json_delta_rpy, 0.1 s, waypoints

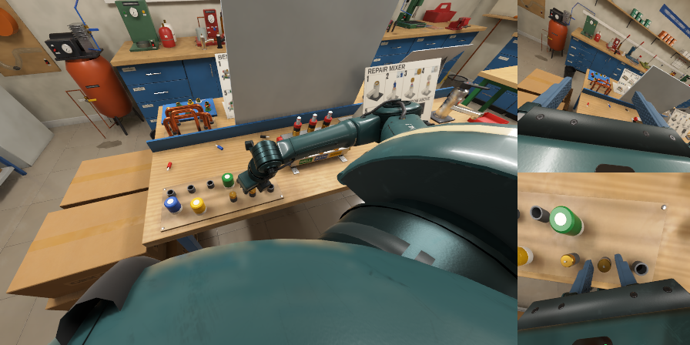R 385 -222 40, 33 1 -94, 2 -100 -1, 40. L 406 194 509, 88 -42 -23, -36 -90 25, 110. Base. Head -35 50. Camera 93 -45 519, 53 -37 -76, -58 -82 0

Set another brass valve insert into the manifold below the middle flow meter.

{"right": {"position": {"x": 0.6, "y": -0.5, "z": 1.1}, "rotation": {"roll": -0.2, "pitch": 0.3, "yaw": -0.8}, "grip": 0.00}, "left": {"position": {"x": -0.2, "y": 0.1, "z": -0.3}}, "base": {"forward": -0.6, "left": -0.1, "turn_left": 0.0}, "head": {"pan": 0.2, "tilt": -0.1}}
